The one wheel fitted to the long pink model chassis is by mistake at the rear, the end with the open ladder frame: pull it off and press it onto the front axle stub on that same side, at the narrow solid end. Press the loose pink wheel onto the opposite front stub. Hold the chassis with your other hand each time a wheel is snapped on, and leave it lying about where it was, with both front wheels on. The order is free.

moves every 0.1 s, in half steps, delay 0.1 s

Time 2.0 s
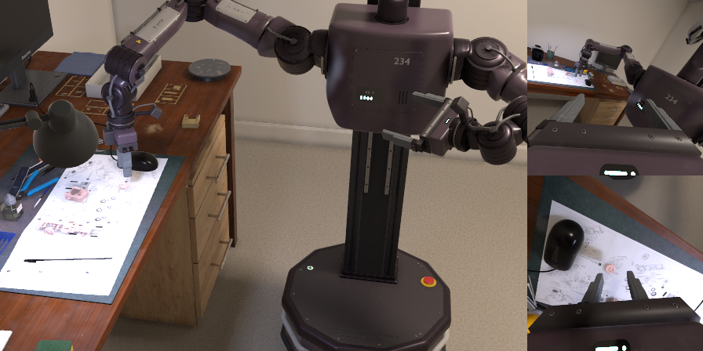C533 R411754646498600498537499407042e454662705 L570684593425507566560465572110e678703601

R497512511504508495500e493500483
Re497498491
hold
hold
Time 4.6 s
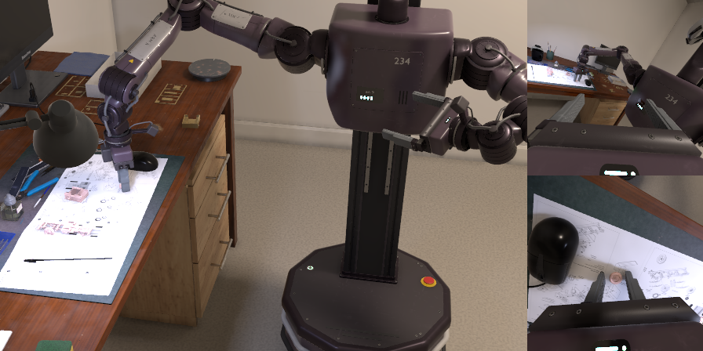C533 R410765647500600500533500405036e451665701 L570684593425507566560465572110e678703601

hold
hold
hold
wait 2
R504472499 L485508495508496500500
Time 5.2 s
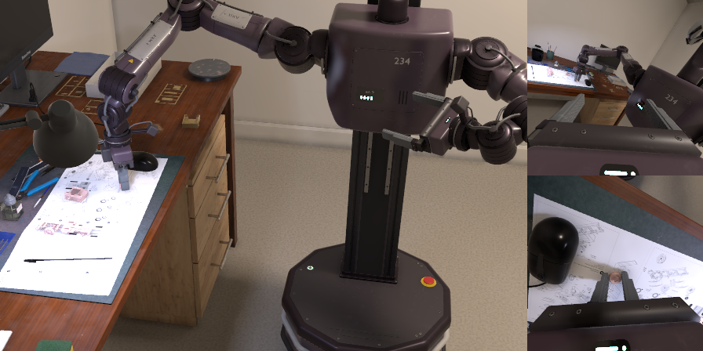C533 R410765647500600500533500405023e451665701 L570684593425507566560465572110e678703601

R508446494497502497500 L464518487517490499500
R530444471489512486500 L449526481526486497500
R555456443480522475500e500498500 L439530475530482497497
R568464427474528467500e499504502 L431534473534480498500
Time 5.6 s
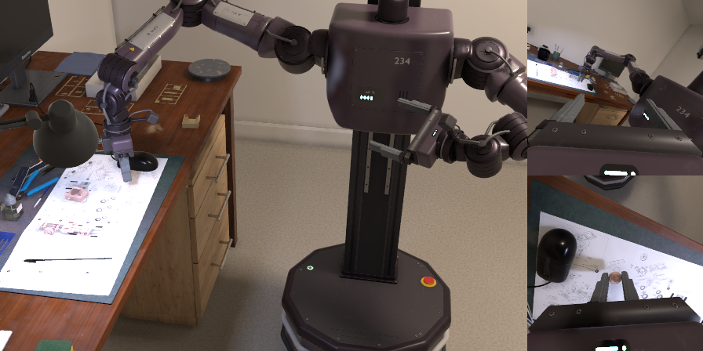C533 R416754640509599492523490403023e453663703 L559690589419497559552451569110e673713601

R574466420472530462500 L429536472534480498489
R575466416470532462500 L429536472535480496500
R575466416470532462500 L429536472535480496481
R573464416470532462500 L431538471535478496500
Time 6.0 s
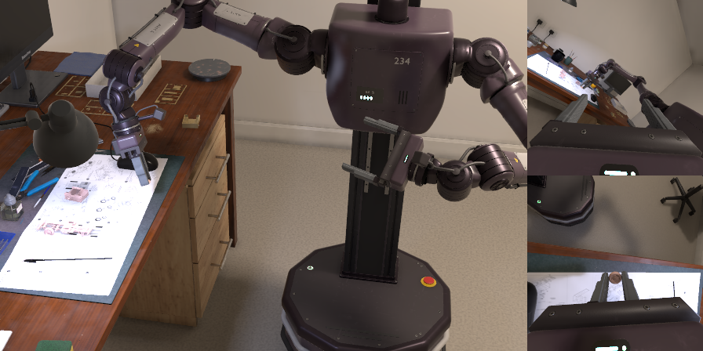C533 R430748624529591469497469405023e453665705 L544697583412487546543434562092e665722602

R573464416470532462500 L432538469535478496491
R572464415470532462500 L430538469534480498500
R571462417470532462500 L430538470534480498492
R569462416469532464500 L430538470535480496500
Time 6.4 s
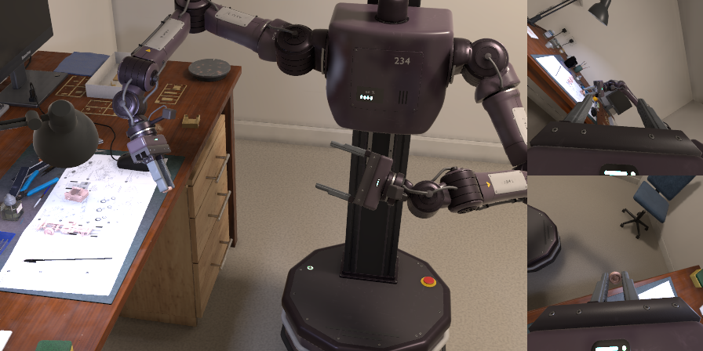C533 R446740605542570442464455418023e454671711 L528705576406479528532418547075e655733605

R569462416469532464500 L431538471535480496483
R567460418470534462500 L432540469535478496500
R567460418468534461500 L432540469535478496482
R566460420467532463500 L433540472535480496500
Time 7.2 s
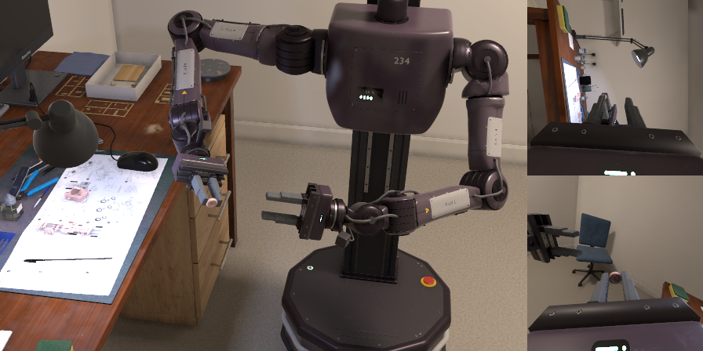C533 R474724569528513405411466469023e451684707 L498721563403479491520403510036e629745613

R537476455480522475500 L462492495
R528484469486514483500 L471492498
R520488481491510489500 L481494501
R511492491 L491494502
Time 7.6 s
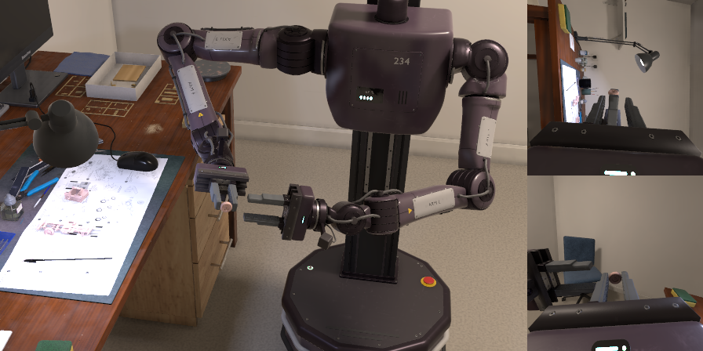C533 R481719559515497401403479486023e446685691 L490721561403480489520402508036e621743612

hold
hold
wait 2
L503498503
L505498504
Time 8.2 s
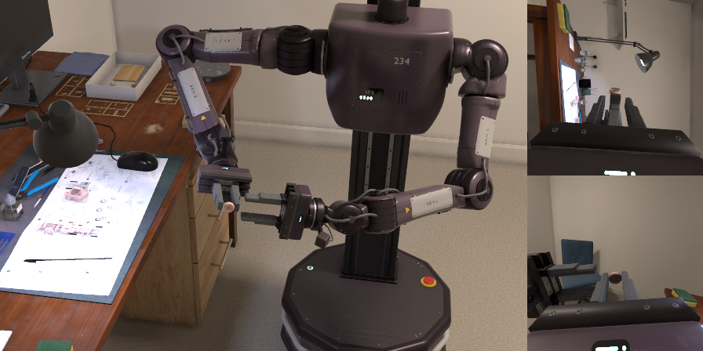C533 R482719558513495401403480488023e446686688 L489720561403480489520402508036e620743611

hold
hold
hold
L490494499
L476492497
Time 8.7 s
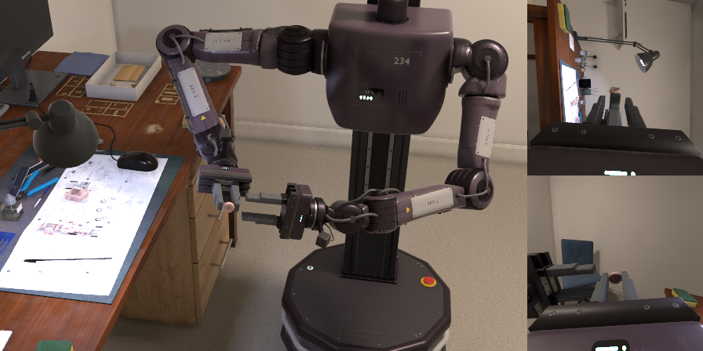C533 R482719558513495401403480488023e446686688 L489720561403480489520402508036e620743611

L472492496500498500500
L474492496
L478494497
L486494498
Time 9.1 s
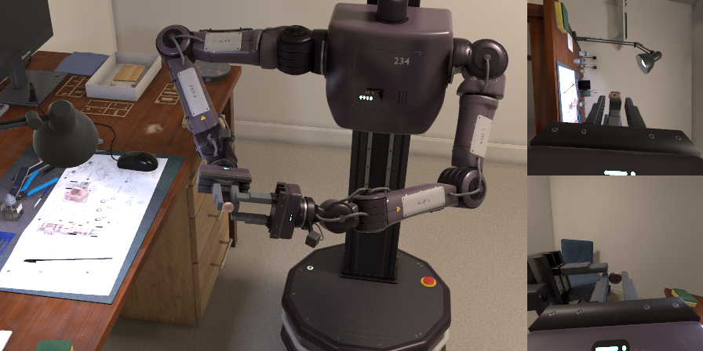C533 R482719558513495401403480488023e446686688 L483719560403480488519402508036e615741610

L494496500
hold
L504498501
L504498501500500500479
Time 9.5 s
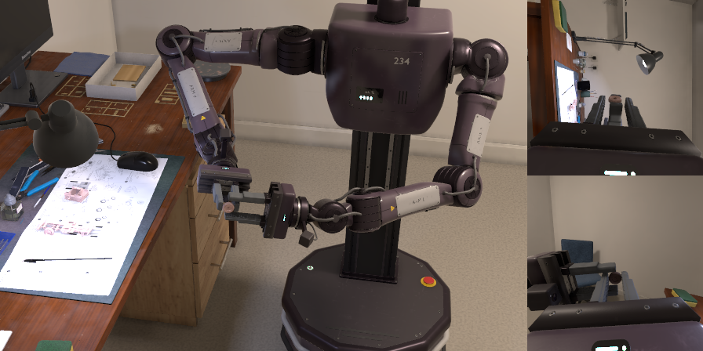C533 R482719558513495401403480488023e446686688 L481719560403480488519402508036e612740610

hold
hold
hold
hold
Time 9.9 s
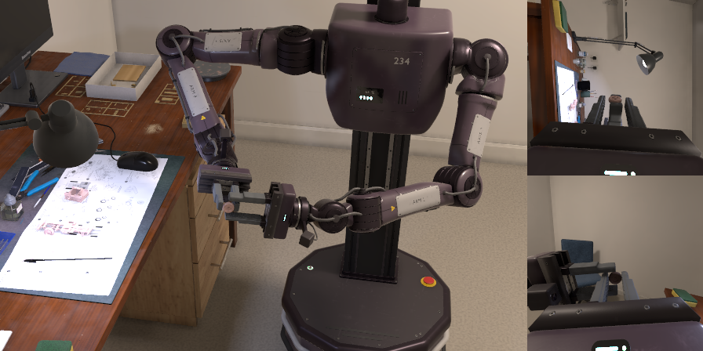C533 R482719558513495401403480488023e446686688 L481719560403480488519402508032e613740609

hold
hold
L501496502500500500500
hold
hold
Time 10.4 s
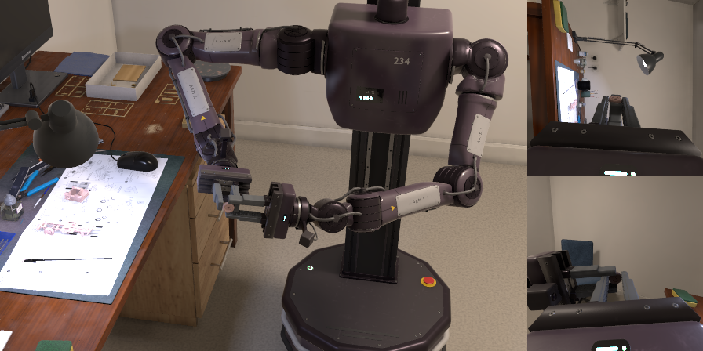C533 R482719558513495401403480488023e446686688 L481719560403480488519402507023e613740609

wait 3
L501496502
hold
hold
R504500501500500500510
R504500501500500500508
hold
hold
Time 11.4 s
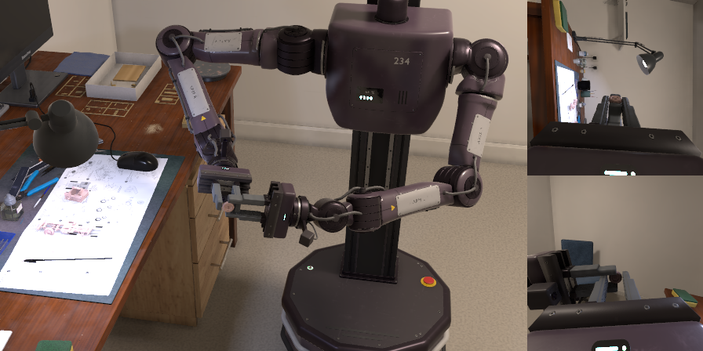C533 R482719558513495401403480488033e446686687 L481718560403480488519402508023e613740609

hold
L504498501
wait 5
R498498527
R489500549501504498500
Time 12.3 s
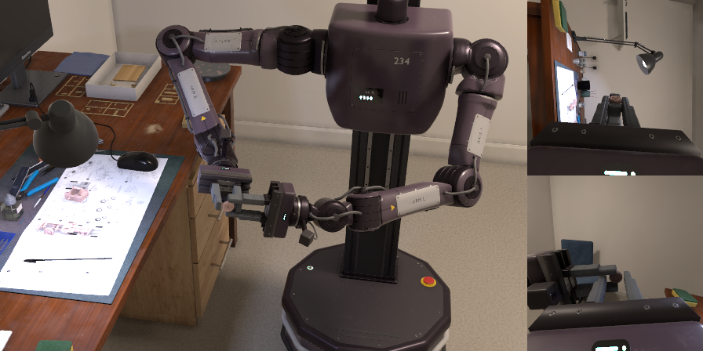C533 R482719559513495401403480488031e446686687 L481719560403480488519402507023e613740609

R466504550505516491500
R442508539508528481500
R424512529511538476500e511500533
R415514527514544475500e513506533 L506500500
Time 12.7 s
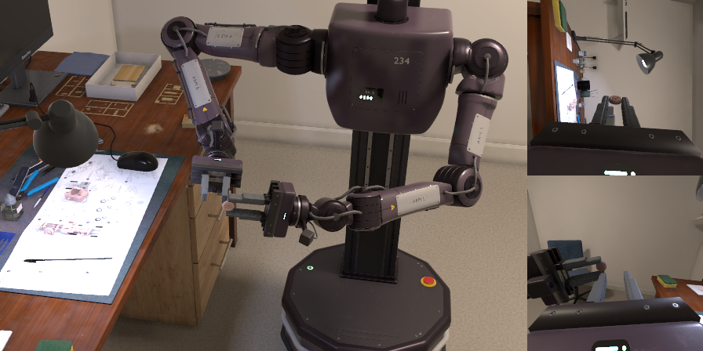C533 R472721569497499400401490503031e448684698 L481718560403480488519402508023e613740609

R414514530514546473500e510504530 L524504505498500501500
R413514532514546473506 L541508510493500502500
R413516532514546473500 L542514515478504504500e530510503
R415518531514546473510 L532520518460506507500
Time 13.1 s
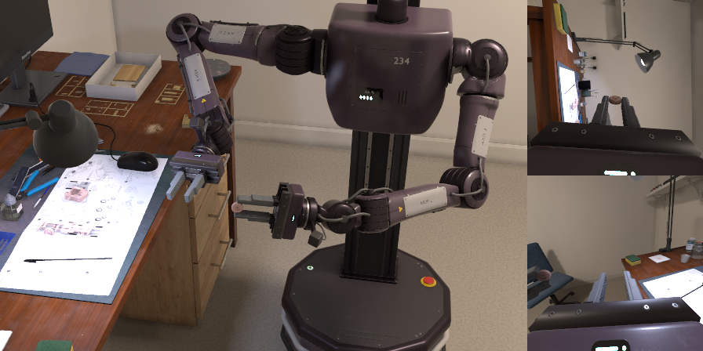C533 R452724575464514408408508537031e451685705 L486720561403479489520403512023e617742610

R415524531514546473500 L525522520453506509500
R415528533514546473514 L522522523452508508500
R419528534514544473500 L520522523452508506500
R425528534514542475503 L521520521454506507500
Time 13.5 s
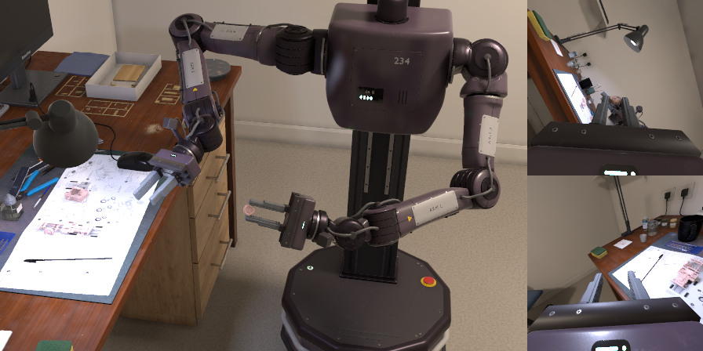C533 R430731583438536431433521571045e452687707 L492726566404471505527417548023e624740606

R427532534514542475500 L521520521456506508500
R424538536514544473507 L521522521454508507500
R424540538514546473500 L523524520452508506500
R424542538516546474500 L523524521454506507500
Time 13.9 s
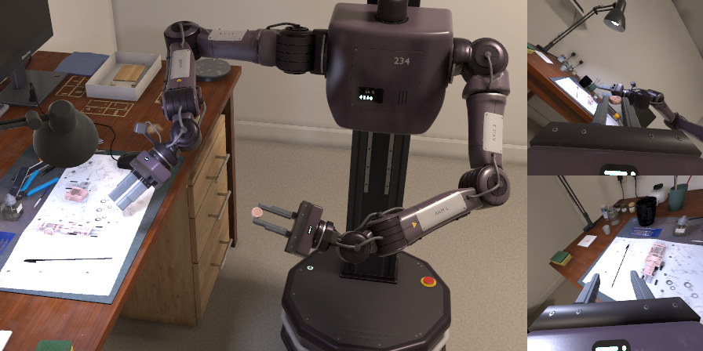C533 R414738589429553454460523589055e449687700 L496731570406471518534437570023e626736603

R448530528512532481500 L516516517467504505500
R483512514505514491500 L508506509487502502500
L503498505498502501500
hold
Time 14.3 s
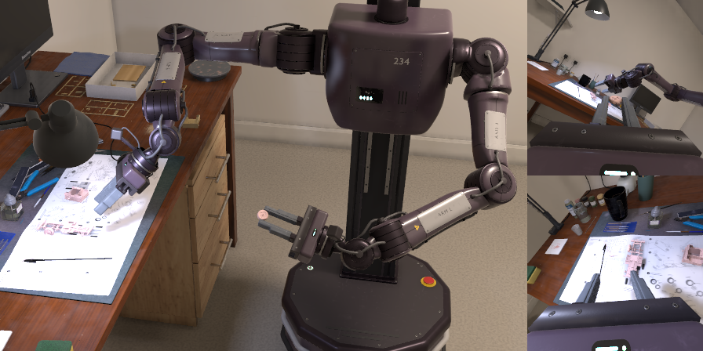C533 R405743594428563471480521596055e446684689 L498734572408472526537452580023e628733599

L502498501
hold
hold
Re500492492
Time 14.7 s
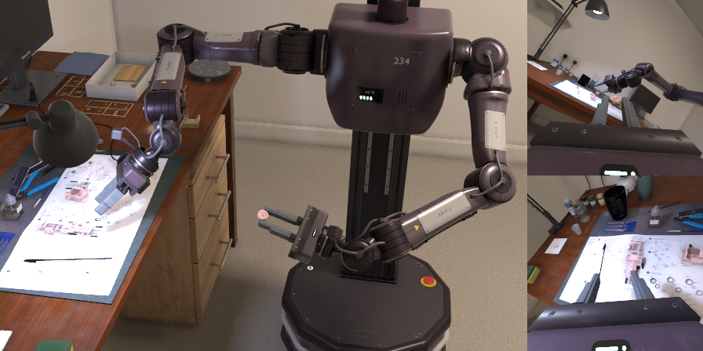C533 R405743594428563472480521596055e446684688 L498734572408472527537452579023e628733599

hold
hold
R499500504501502498507 L503500503498500499500
R475512515505516489500 L508506509485502502500
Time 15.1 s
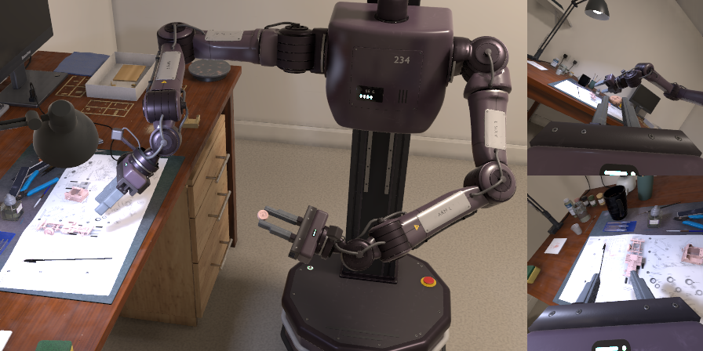C533 R405744594428564472481521596055e446683688 L498734572408472527537452580023e627732599

R448526526510530482511e495498446 L514514515469504505500
R451526523509530484500e495504446 L515516513469504505500
R466518517508522488500e498510460 L512510510478504504500
R476512518505520489500e498518466 L510506509482504503500
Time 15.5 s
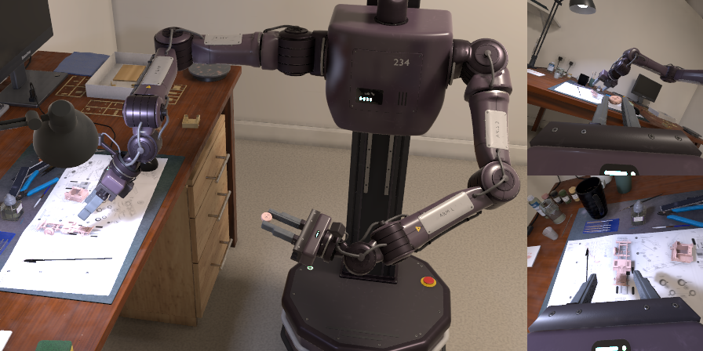C533 R395749598432573489500516599066e445683680 L500737574409475534540469586023e629731597

R480512517505518491500e502528473 L510506509485502502500
R483512514504514493500e503536476 L508506507489502503500
R491506508501508496500e505530483 L505504504493502502500
R499500504501504498503
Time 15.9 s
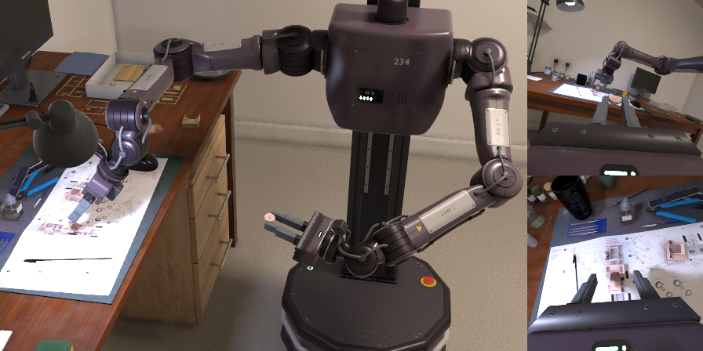C533 R391752601437578499512512599066e445689675 L502739576410477538543479588023e629728595

hold
hold
hold
hold
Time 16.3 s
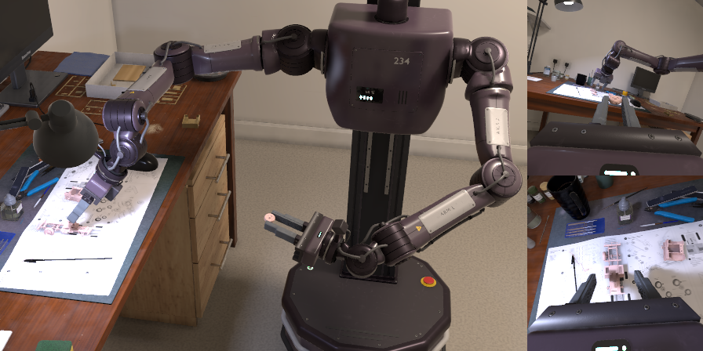C533 R391752601437578500513511598069e445690674 L502739576410478538543479588023e629728595

hold
R490514499498500501493
R478532497496500501490
R477534499496500501500
R481528501498500501493
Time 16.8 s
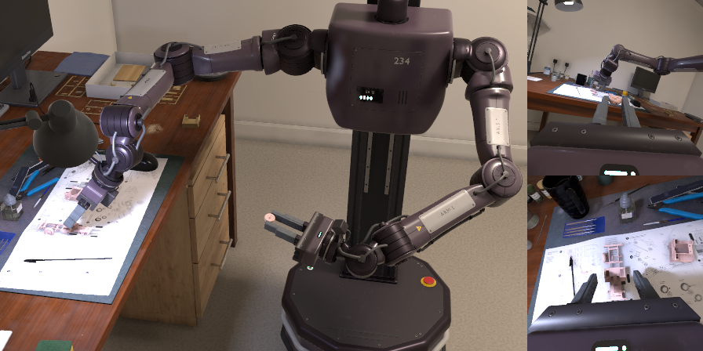C533 R387757600437578498514513598059e445691674 L502739576410478538543479588023e629728595

R485520500
R489516501
R494508500
hold
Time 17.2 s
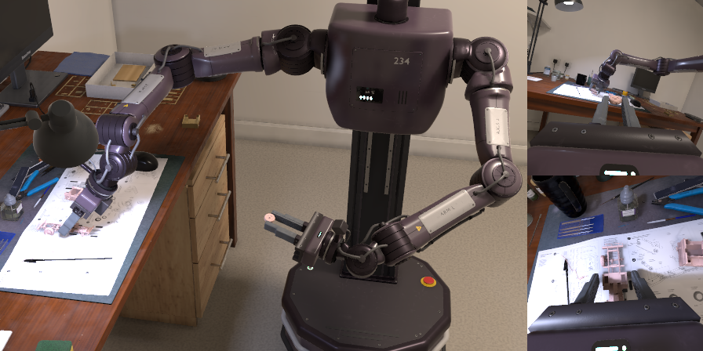C533 R384762600437578498514514598058e445692674 L502739576410478538543479588023e629728595

hold
R503496503498500499477
hold
R502496501
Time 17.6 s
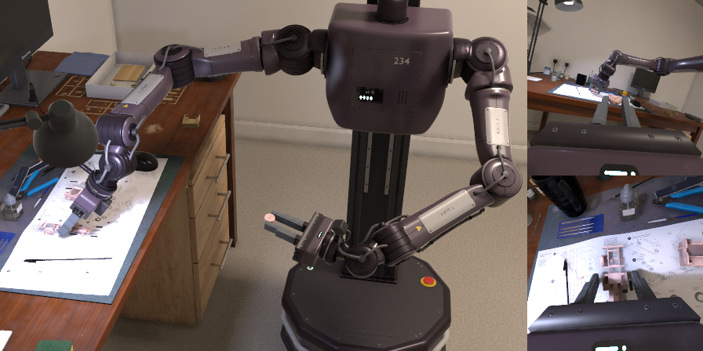C533 R384762600437578497514514598058e445692674 L502739576410478538543479588023e629728595

hold
hold
hold
hold
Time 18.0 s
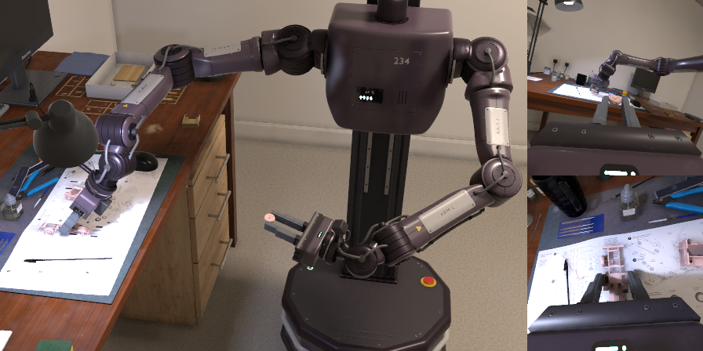C533 R384762600437578497514514598045e445692674 L502739576410478538543479588023e629728595

hold
hold
hold
R503488503
R503480503
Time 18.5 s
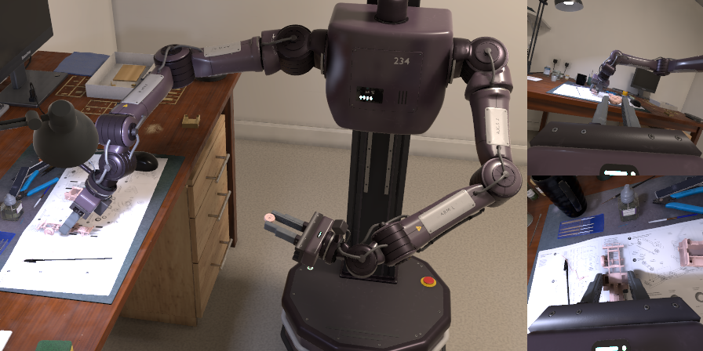C533 R384761600437578497514514598044e445692674 L502739576410478538543479588023e629728595

R502476501
R502478501
R501480502
R501482502
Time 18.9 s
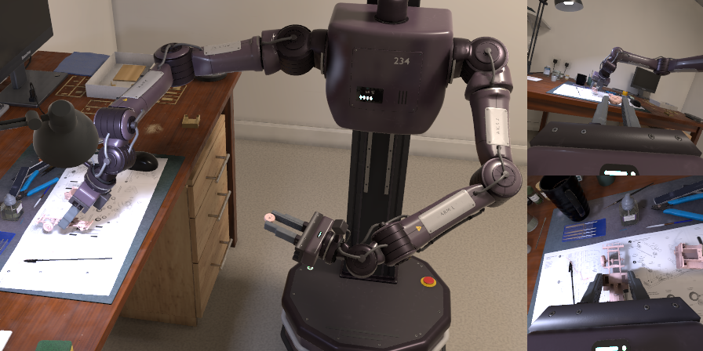C533 R384757600437578497513514598044e445691674 L502739576410478538543479588023e629728595

R502482501
R502484501
R503488503
R503490503
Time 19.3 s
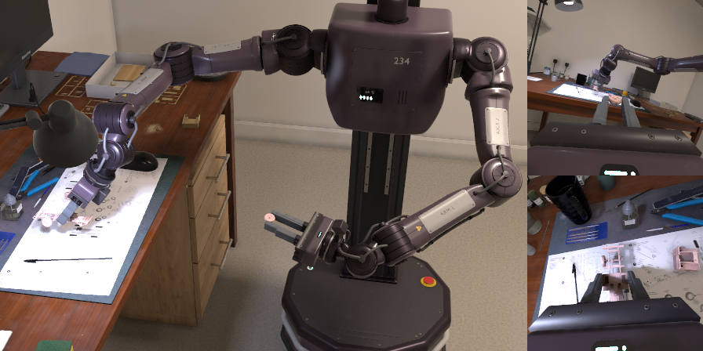C533 R384754600437578497514514598044e445691674 L502739576410478538543479588023e629728595

hold
hold
hold
R530490492495488490500
R560482481489478480500
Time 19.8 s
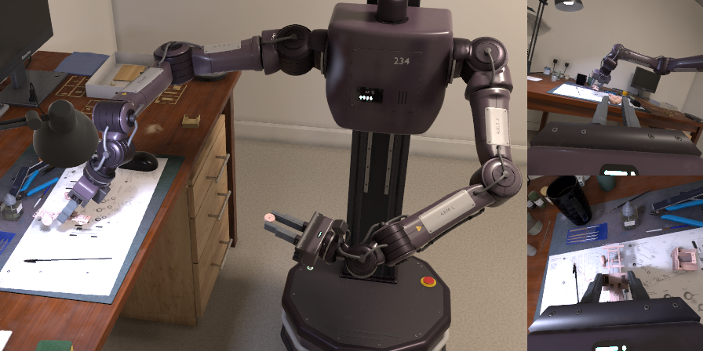C533 R385753599438579496512515598044e445689676 L502739576410478538543479588023e629728595

R583474475484470470500 L503496503
R599472469480464463500
R607470465478460462500
R611470464476460461500
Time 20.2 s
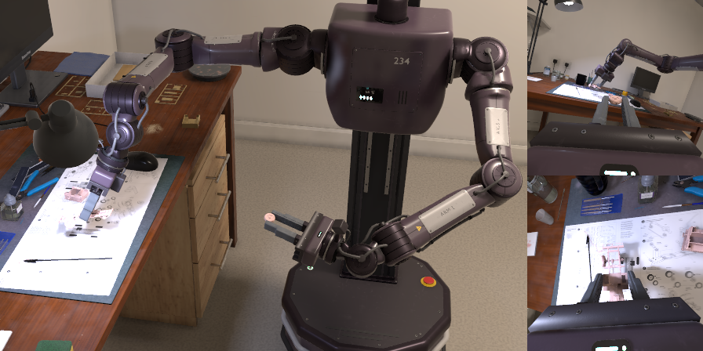C533 R400749594458587476496525597044e445684683 L502739576410478538543479588023e629728595

R613470465475462459500
R614470468474462461500
R615470466472462462500
R617470466470464462500
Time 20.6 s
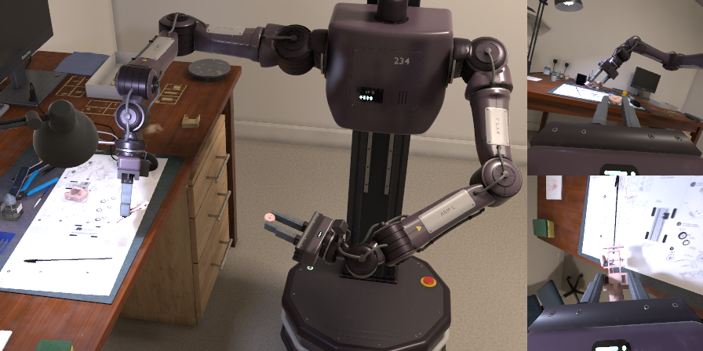C533 R425743586494588452479545587044e447677692 L502739576410478538543479588023e629728595

R616470468470466462500e504498516
R616472470469468465500e503504511
R614472469466472467500
R614474469466474469500
